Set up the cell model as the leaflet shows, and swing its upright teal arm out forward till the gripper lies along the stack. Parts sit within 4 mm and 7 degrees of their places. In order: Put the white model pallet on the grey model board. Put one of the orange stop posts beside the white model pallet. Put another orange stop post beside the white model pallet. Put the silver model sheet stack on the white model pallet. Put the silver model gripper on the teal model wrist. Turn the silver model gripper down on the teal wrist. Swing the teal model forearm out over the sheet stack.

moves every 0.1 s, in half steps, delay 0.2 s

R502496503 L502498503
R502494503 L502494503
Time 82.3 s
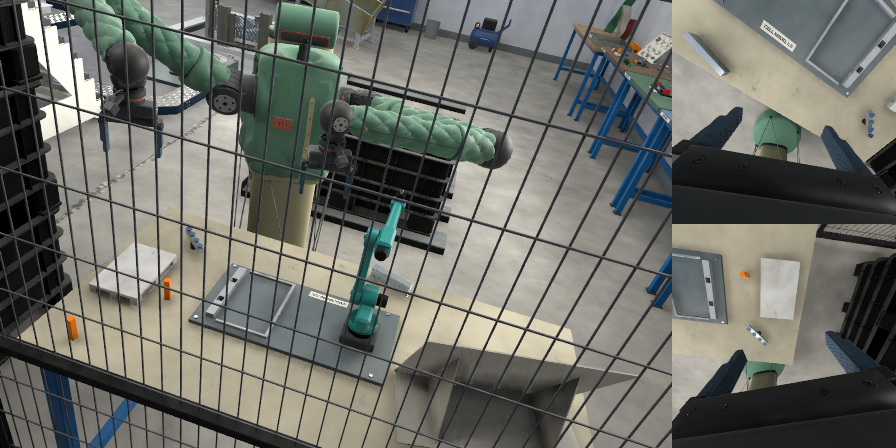C533 R403649528500600500400500491110e332575632 L521667545500600500400500491110e638630588

R502486503e509490485 L501486502e497496495
R502474503e509478485 L501476502e497484495
R502462503e508466483 L502466503e497472495
R502456503e508460483 L502456503e497466495
R502446503e509454485 L501446502e494460494
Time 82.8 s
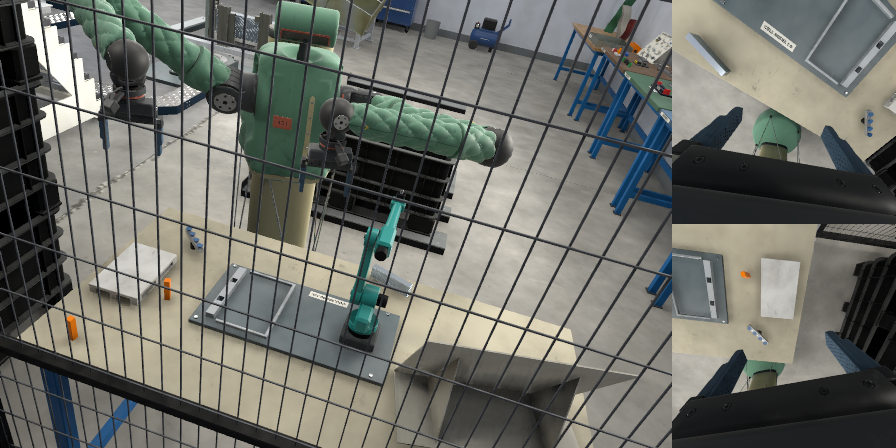C533 R403646528500600500400500491110e332571632 L521664545500600500400500491110e638626588

R501444502e510454486 L501446502e494460494
R501448502e509456485 L502450503e495462496
R502456503e508458483 L502456503e497464495
R502456503e508456483 L501456502e497464495
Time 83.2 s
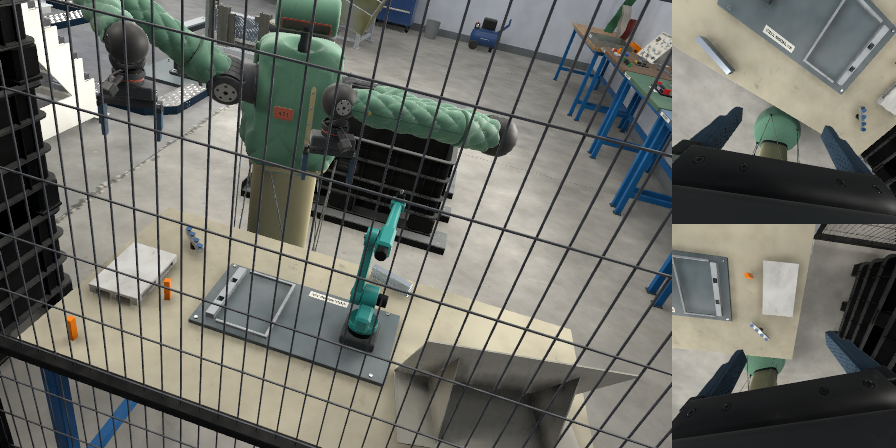C533 R403635528500600500400500491110e332562632 L521654545500600500400500491110e638617588

R502452503e508454483 L501454502e497462495
R502452503e508454483 L502452503e497460495
R502448503e509452485 L502448503e495458496
R502450503e509456485 L502452503e495460496
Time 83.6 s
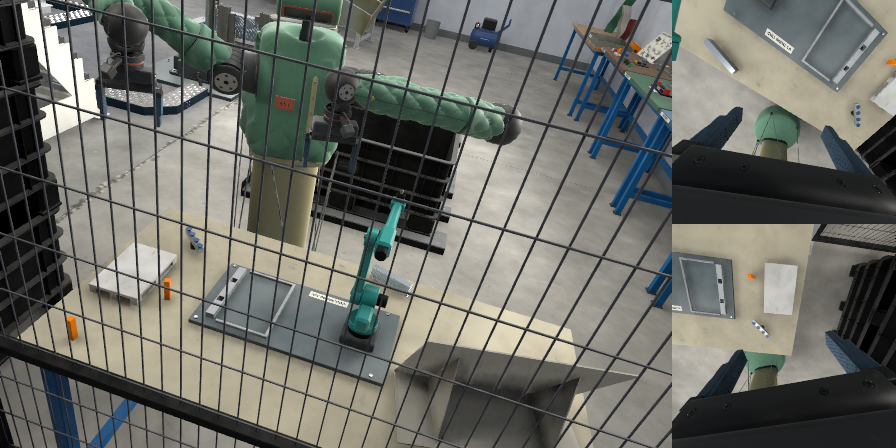C533 R403626528500600500400500491110e332553632 L521645545500600500400500491110e638608588

R502454503e508458483 L501456502e497464495
R501454502e508456483 L503456501e497464495
R501454502e508456483 L502454503e497464495
R502452503e508454483 L502452503e497462495
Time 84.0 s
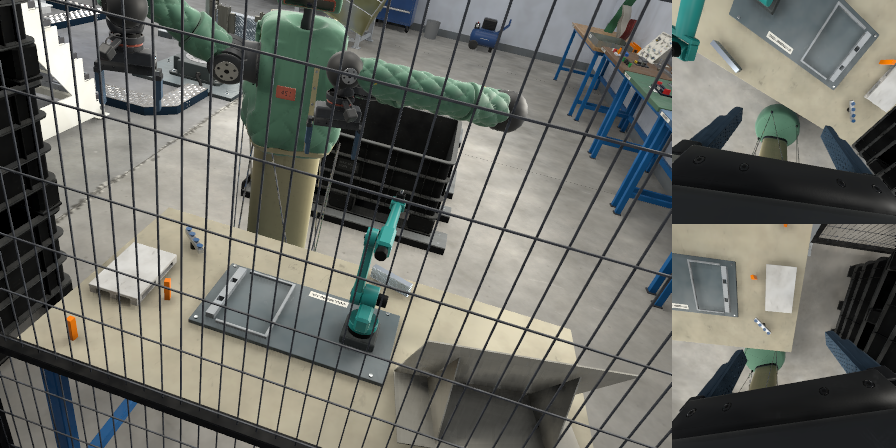C533 R403617528500600500400500491110e332544632 L521635545500600500400500491110e638598588

R503450505e508454483 L502452503e495460496
R502452503e510454482 L502454503e495460496
R502454503e510456482 L502456503e497464495
R502454503e510454482 L501452502e494462494
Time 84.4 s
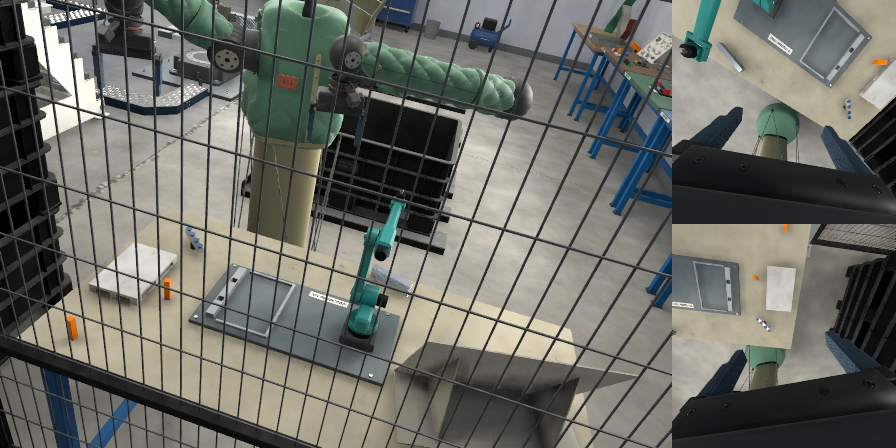C533 R403608528500600500400500491110e332534633 L521626545500600500400500491110e638589588

R502452503e510454482 L501452502e494460494
R502454503e510456482 L502456503e497464495
R502458503e509458480 L502460503e497466495
R502468503e509462480 L502468503e497472495
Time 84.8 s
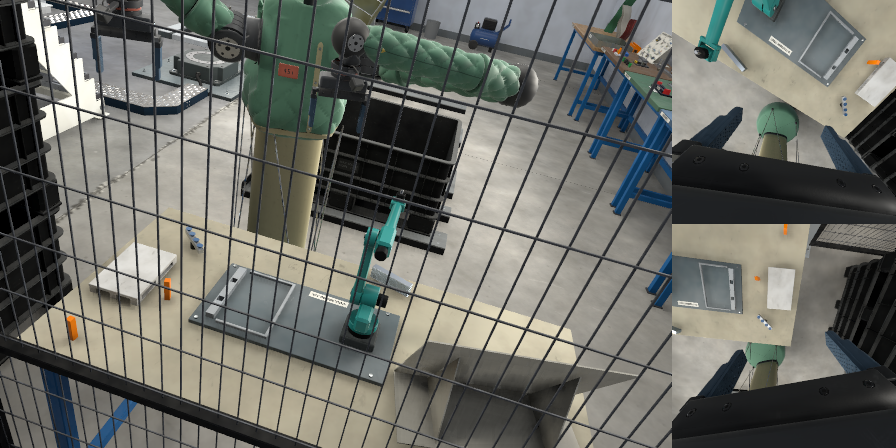C533 R403599528500600500400500491110e332525633 L521617545500600500400500491110e638580588

R502482503e509478480 L502482503e497484495
hold
hold
hold
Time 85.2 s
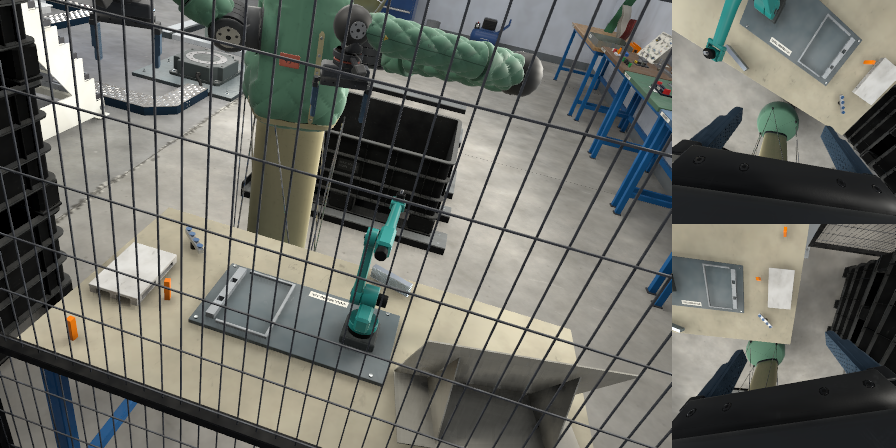C533 R403594528500600500400500491110e332520632 L521612545500600500400500491110e638575588

hold
hold
R502494503 B501501497
B505507487
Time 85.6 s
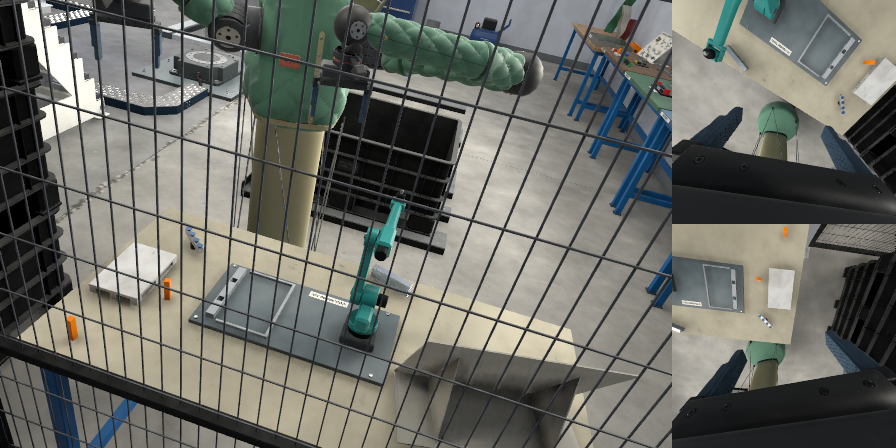C533 R403594527500600500400500491110e332520632 L521612545500600500400500491110e638575588

B511516471
B517524454
B522531441
B525535434
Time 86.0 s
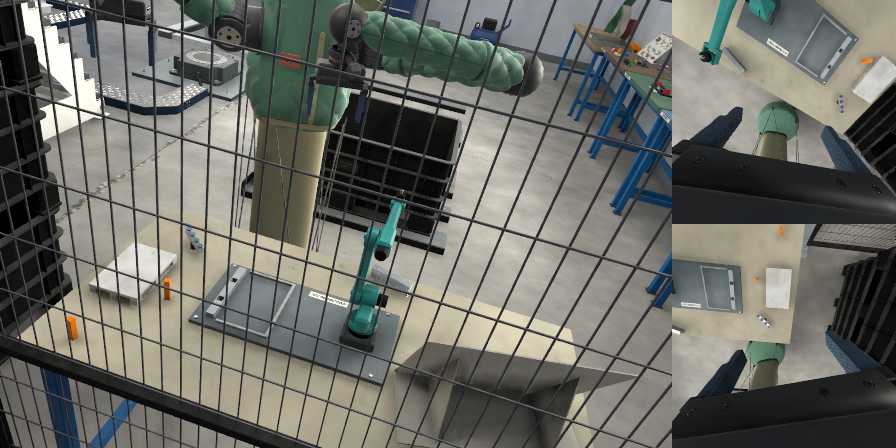C533 R397594531500600500400500497110e334520640 L516612541500600500400500497110e635575574

B526536430
B525533434
L497494507 B521529443
B516523456
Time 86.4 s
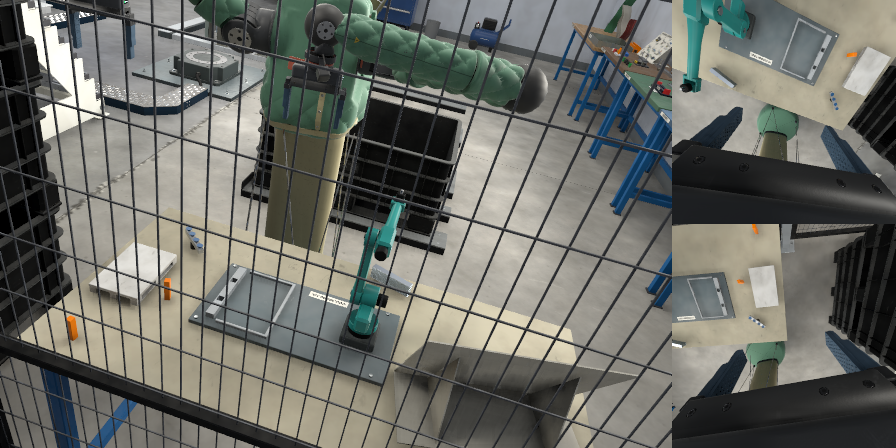C533 R382594540500600500401500515110e339520662 L502613529500600500401500515110e623575539

B510514473
hold
hold
hold
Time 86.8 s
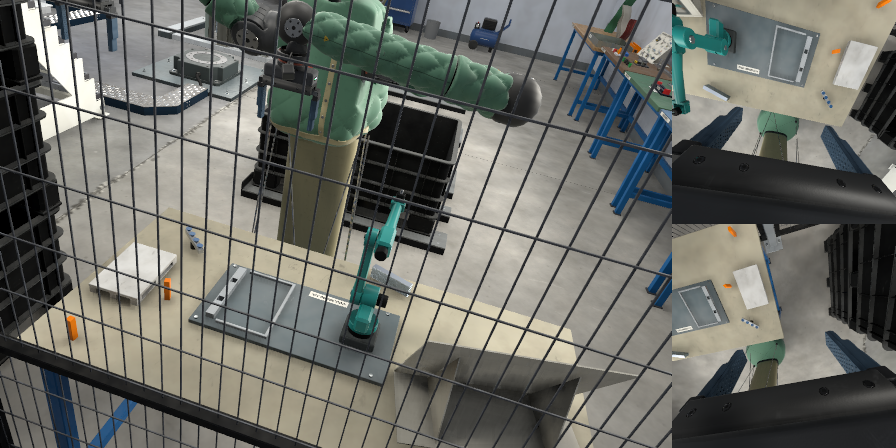C533 R373594548500600500403500526110e343521672 L491612524500600500403500526110e615575525

hold
hold
hold
hold
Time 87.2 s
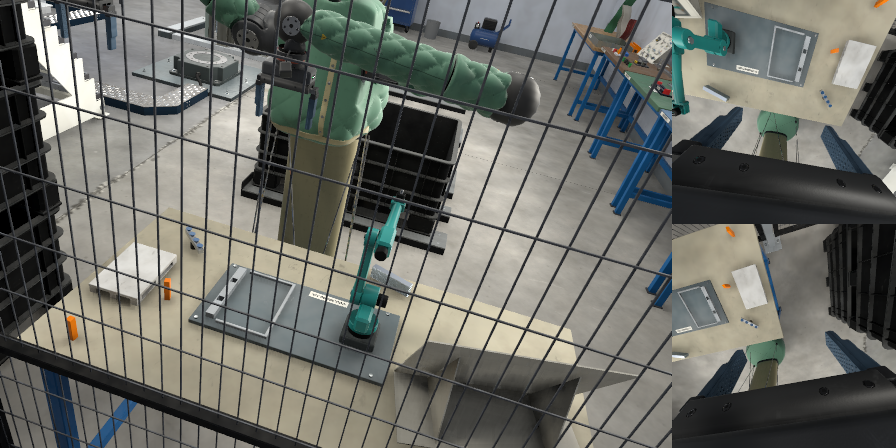C533 R373594549500600500403500526110e343520671 L490612524500600500403500526110e615575525

hold
hold
hold
hold
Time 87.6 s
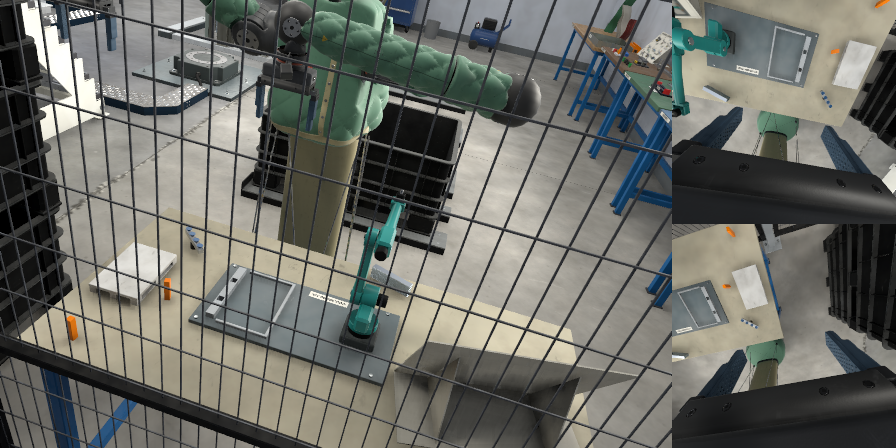C533 R373594548500600500403500526110e343520671 L491612524500600500403500526110e615575525

hold
R500498504
R497500507500502500500
R491502513499504498500 L504498502
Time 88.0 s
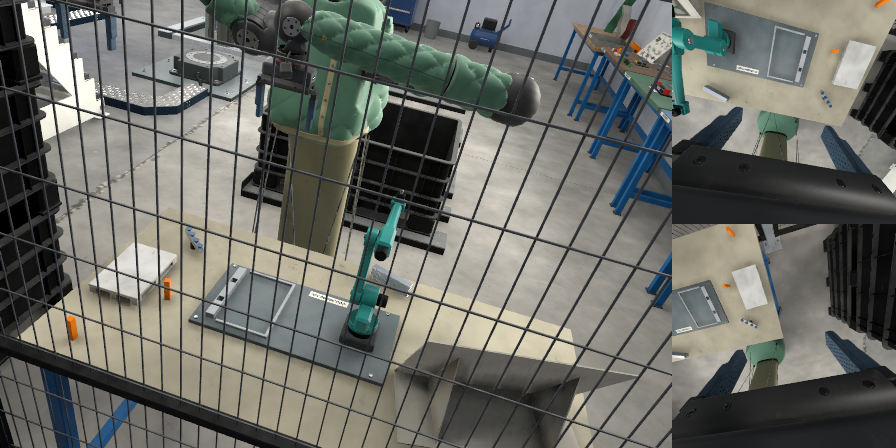C533 R373594549500600500403500526110e343521671 L491612524500600500403500526110e615575525

R486502516498504497500e496506498
R482504521500504496500e495506503
R481506522500506496500e493508504
R480508525500508496500e491514508
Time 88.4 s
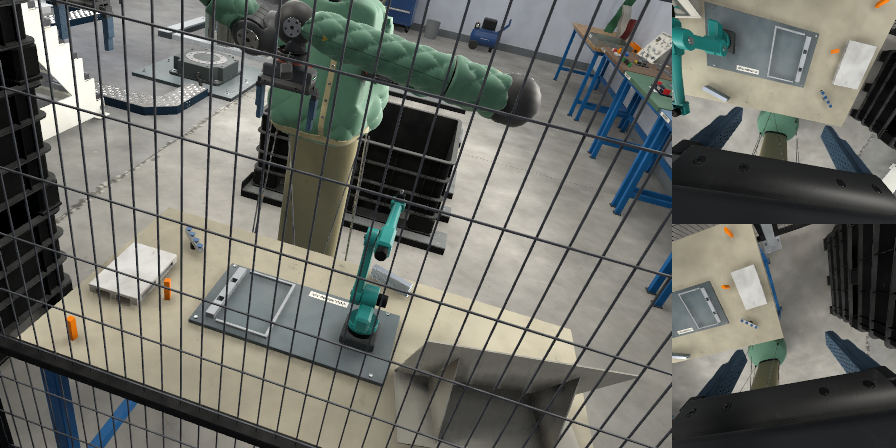C533 R370595551502600499404502528110e341522675 L491612524500600500403500526110e615575525

R475512528498508494500e489518512
R473516532498508494500e487520518
R472518534500508493500e486522519
R473522536499510491500e484526520
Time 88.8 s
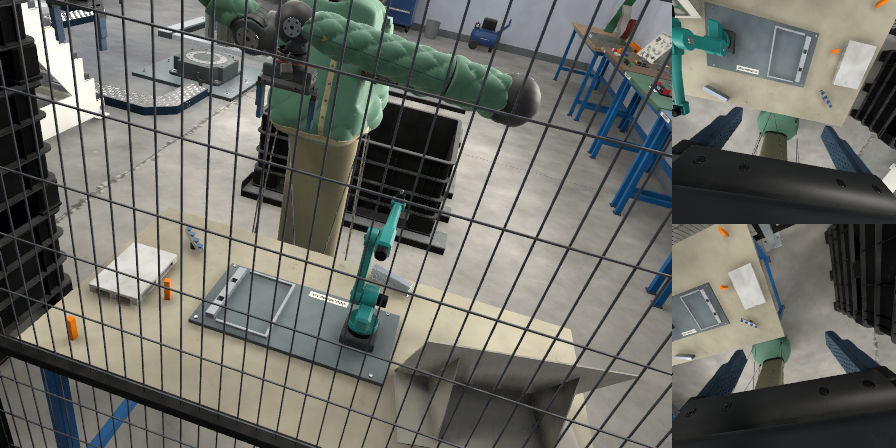C533 R364598556507600498406507534110e338526682 L491612524500600500403500526110e616575525

R473524536498510489500e483530525
R473528539498510489500e482534528
R475532540500510488500e481538526
R479536542499510487500e480542527
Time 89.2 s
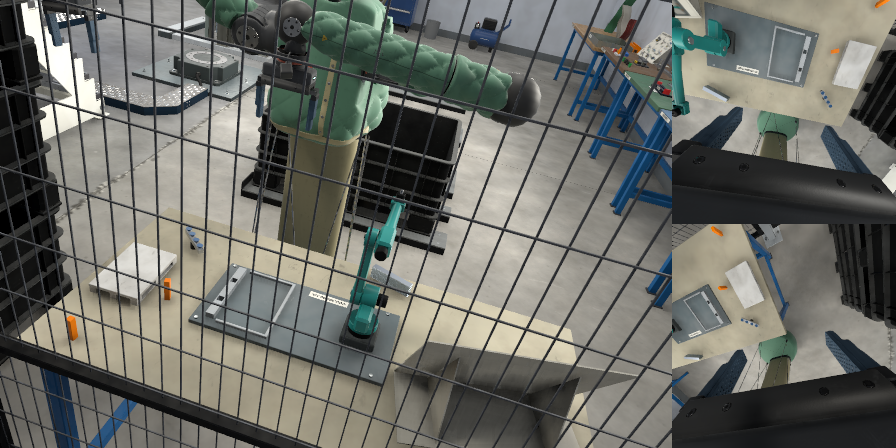C533 R358604564514599497409514540110e334534691 L491612524500600500403500526110e616575525

R484542541499510487500e479546530
R487546542499510484500e480550527
R492550539499510484500e478556526
R497554535498510482500e480558525
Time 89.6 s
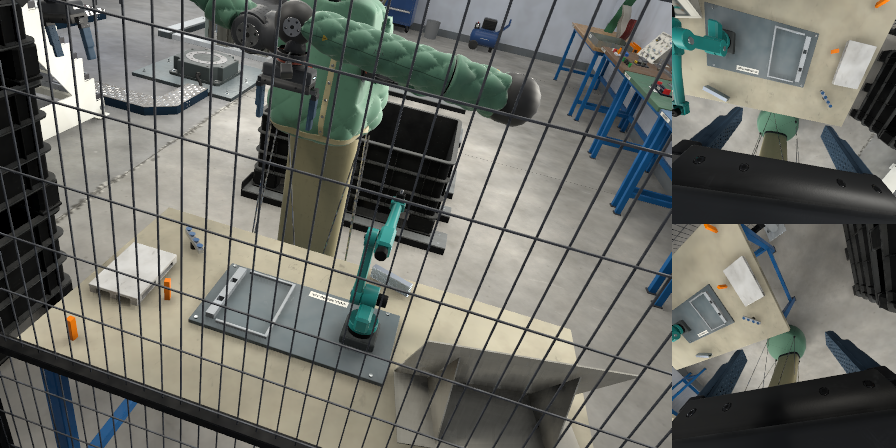C533 R354613572524597494415524546110e330544701 L491612524500600500403500526110e616575525

R506556534500508481500
R513560532500508478500
R522560526499506479500
R530564524499504479500
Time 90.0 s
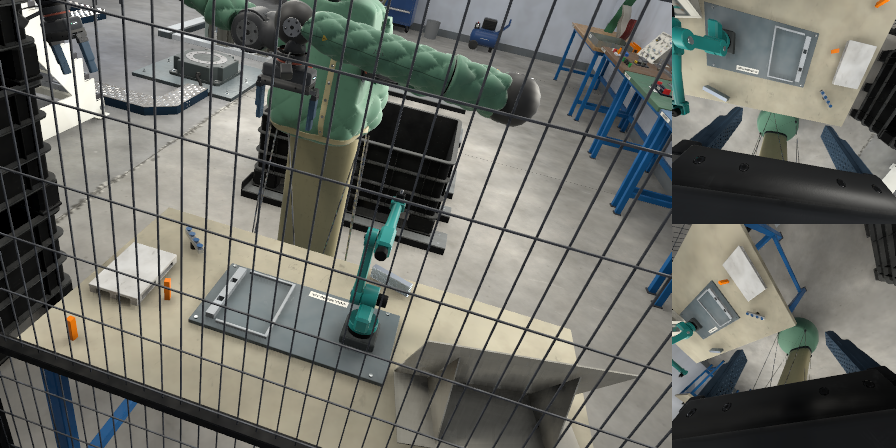C533 R354626578537593492422536551110e326559709 L491612524500600500403500526110e616575525

R535562521500504478500e480586506
R539564516500504478500e479596501
R537564510501502483500e479606497
R530560507501500490500e482604490
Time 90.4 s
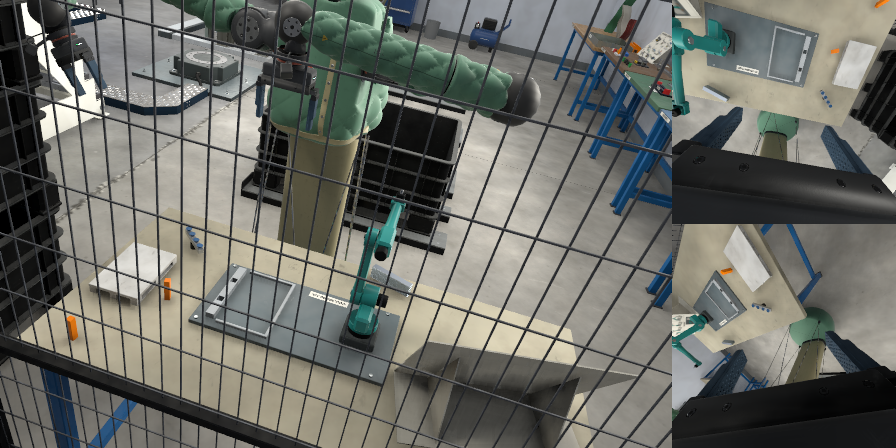C533 R361640581551586489430548554110e323573713 L491612524500600500403500526110e616576525

R524560501501500494500e483608485
R519558497503500498500e484606479
R518560495504500502500e486602471
R519558493505498504500
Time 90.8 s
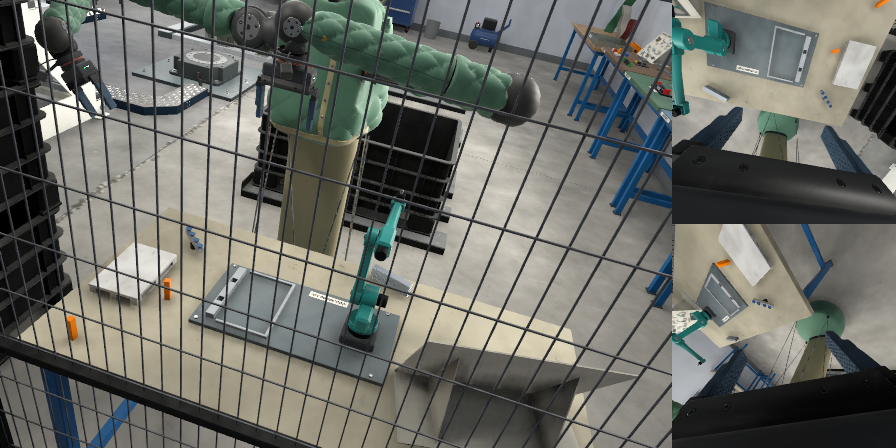C533 R365653581555583490433551555110e321589711 L491612524500600500403500526110e616576525

R524558489503496505500
R528554484503496505500e492586458
R531554482503496505500e496580453
R537554476504494507500e495578441
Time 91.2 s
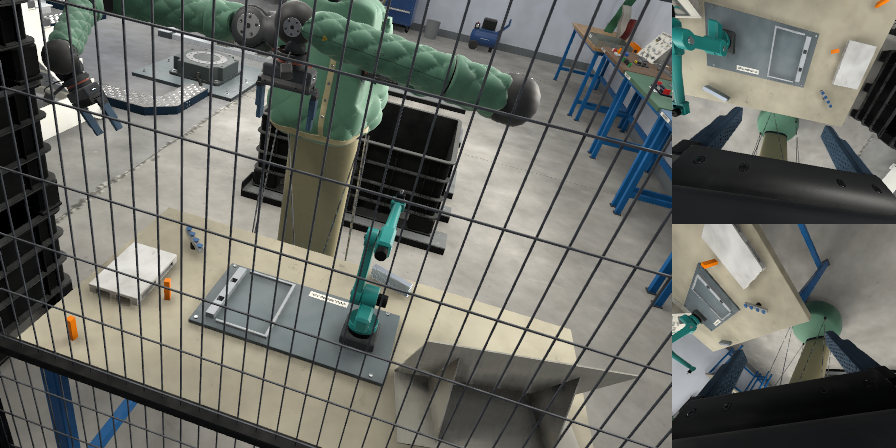C533 R369665579553584494431548555110e319603707 L491612524500600500403500526110e616576525

R542554473503494508500e498574437
R541546471501494509500e499562439
R544542472501492509500e501558435
R544536472501492509500e503554434
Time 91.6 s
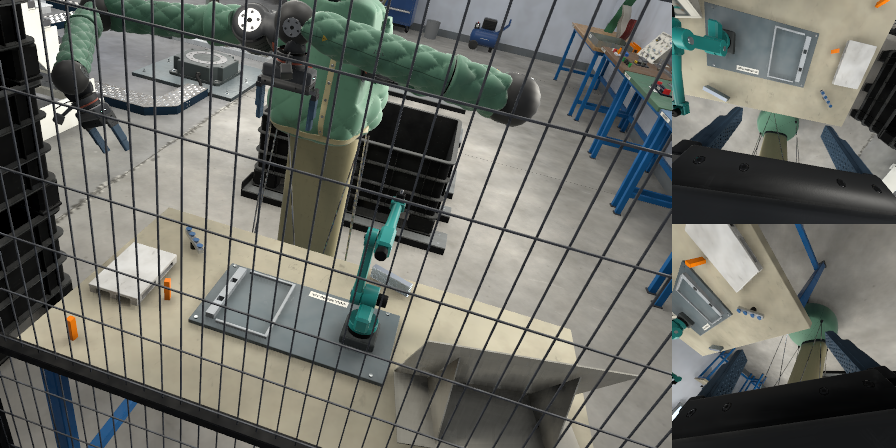C533 R377677573549587498426543553110e319615697 L491612524500600500403500526110e616575525

R544534469501492509500e503546431
R544532469500492512500e505538426
R544528469500490512500e505530426
R544526469500490512500e506528425
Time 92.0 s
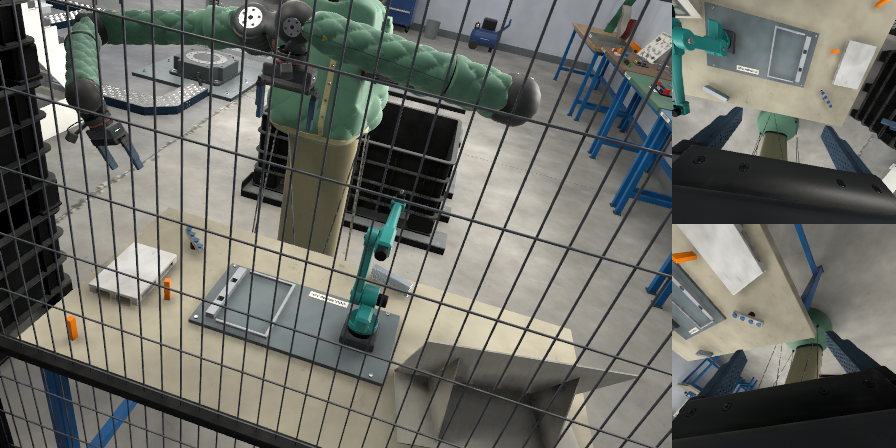C533 R385685566543590502421537548110e319623684 L491612524500600500403500526110e616575525

R543520470499492513500e508524428
R543518470499492513500e510520427
R540514470497490514500e510514427
R538514471497490514500e512512426
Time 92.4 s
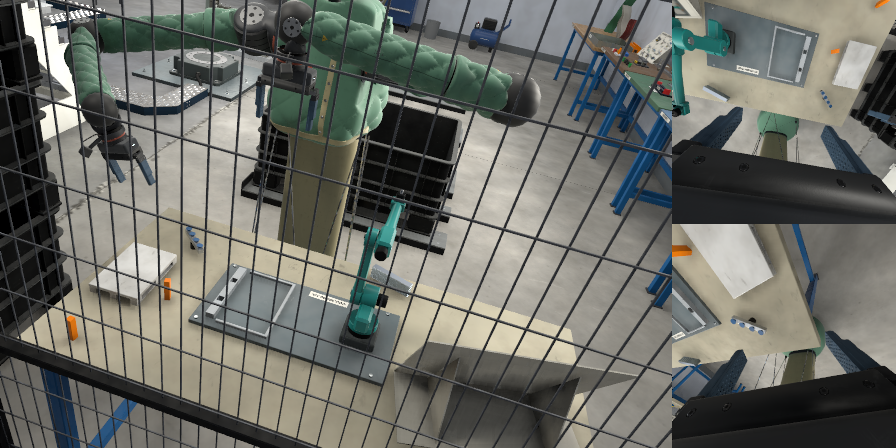C533 R394690560535593504415530543110e320627671 L491612524500600500403500526110e616575525

R535510473497492514500e512508430
R535508473497492514500e512502430
R531506475497492514500e513498432
R530504476497492514500e513494435
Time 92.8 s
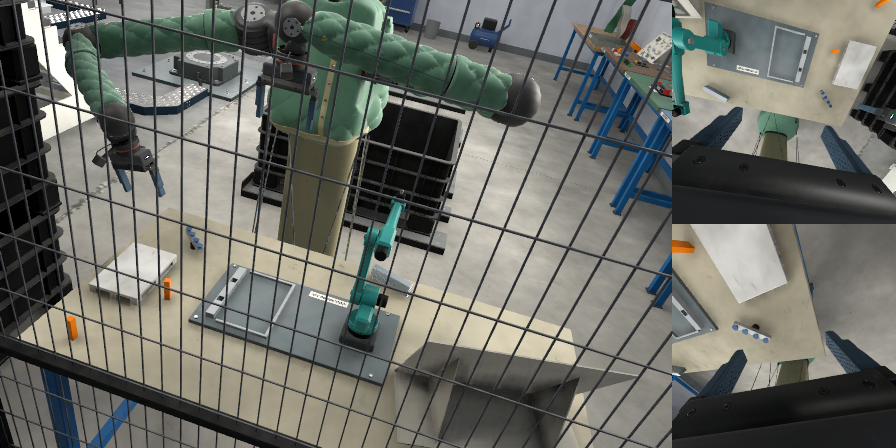C533 R401693553525597505410522536110e322627658 L491612524500600500403500526110e616575525

R526504478497492514500e513496439
R525502479497492514500e512496445
R521500481496494512500e515492445
R519498481496494512500e514490448
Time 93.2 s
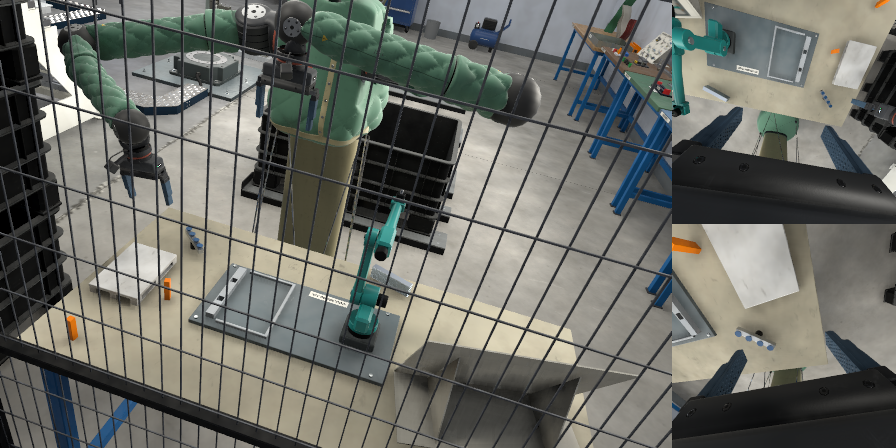C533 R406695548516599504406514531110e324625648 L491612524500600500403500526110e616575525

R516498485498494511500e513492454
R516498485498494511500e515494453
R513498487497496509500e511492462
R511496488495496508500e510492467
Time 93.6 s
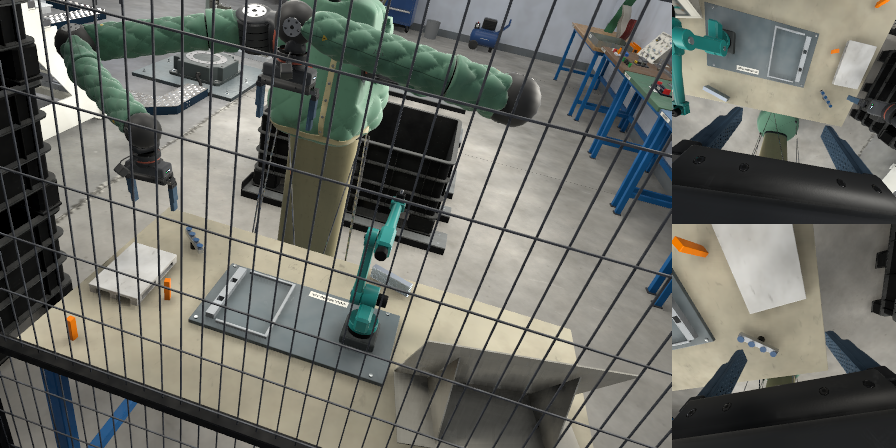C533 R410695544507600503404506527110e326622639 L491612524500600500403500526110e615575525

R511496491497496507500e509494470
R509496492499498506500e511496469
R507496493499498506500e508498476
R507496496499498506500e508500478
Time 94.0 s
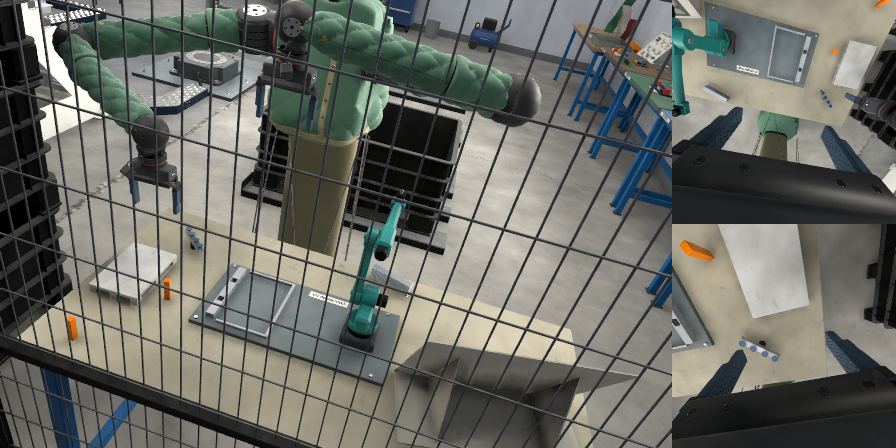C533 R411695542503600501403502524110e327620635 L491612524500600500403500526110e615575525

R506496498e507500481
Re504500488
hold
hold
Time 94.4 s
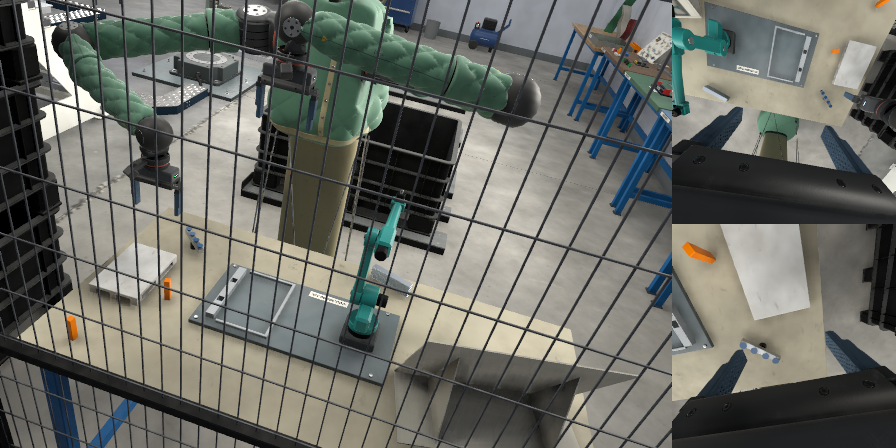C533 R412695541500600500403500523110e327619633 L491612524500600500403500526110e615575525

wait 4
R504494502
hold
hold
hold
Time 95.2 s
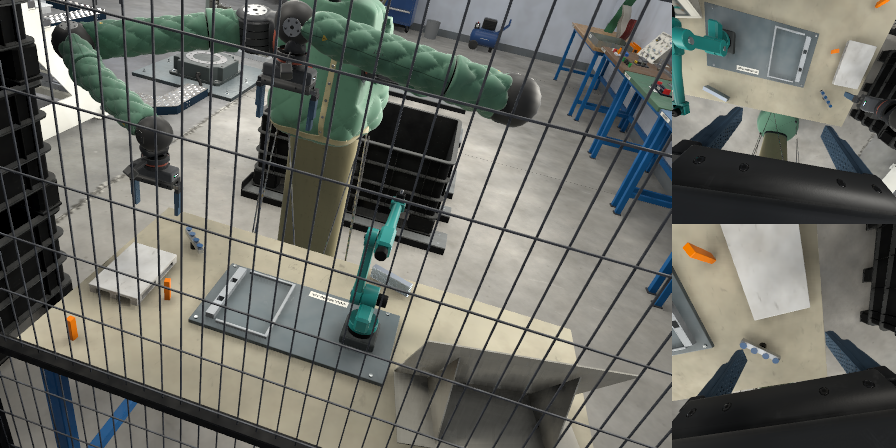C533 R412695541500600500403500523110e327619633 L491612524500600500403500526110e615575525

L501498502
L493506497503500501500
L481524489506500501500e475508490
L464546478508500502500e463506486
L448564467510502501500e448504481
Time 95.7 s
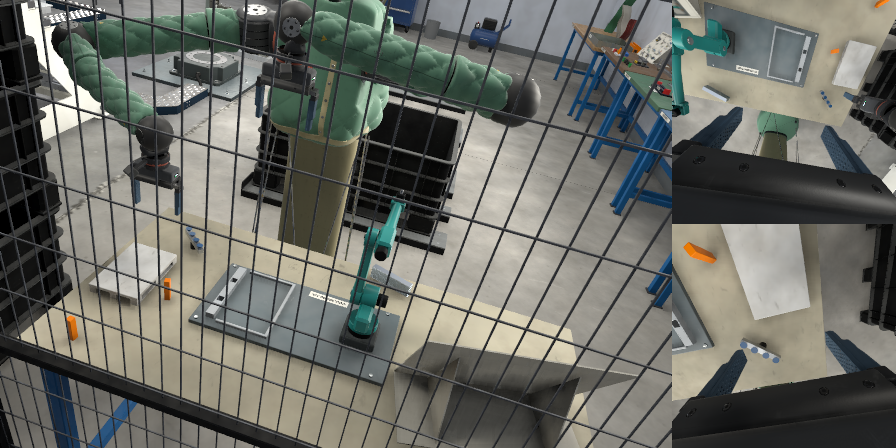C533 R412695541500600500403500523110e327619633 L489613523500600501403500526110e614576524

L436586456513500501500e431508478
L430606447513500501500e424510478
L429622438511498502500e414514477
L433636429508498502500e405512478
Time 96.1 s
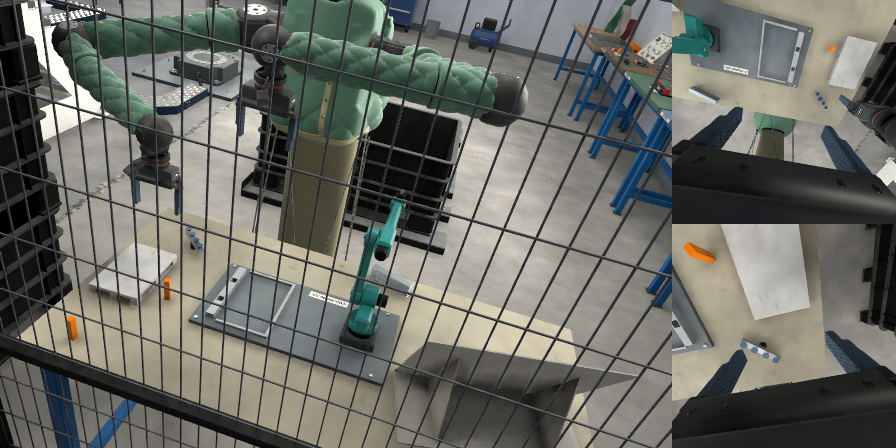C533 R412695541500600501403500523110e327619633 L478629516500600510403497526110e602576521

R504496502 L443642422504496502500e403510482
L452648414498496501500e399514484
L463640410494496502500e400512488
L476630406488496500500e402512492
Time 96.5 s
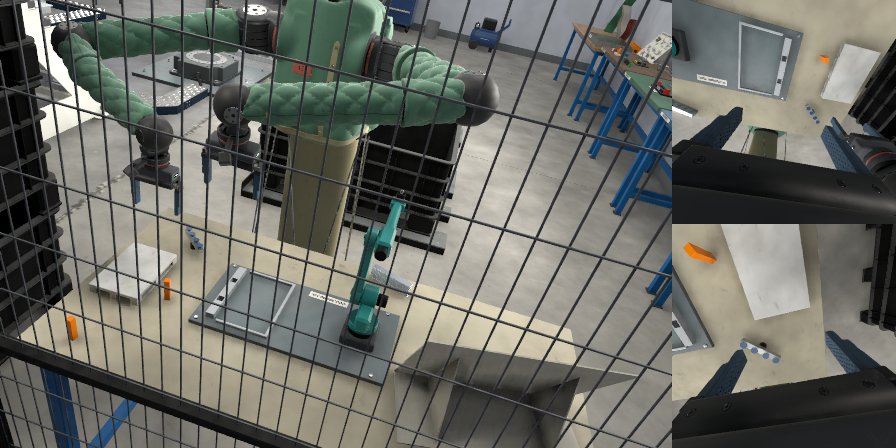C533 R412695541500600501403500523110e327619633 L464658500499599516403496524110e584577517

L488614408486498500500e409516495
L496594412484500501500e417518496
L501572423484500501500e428516499
L504552436486500500500e441518500
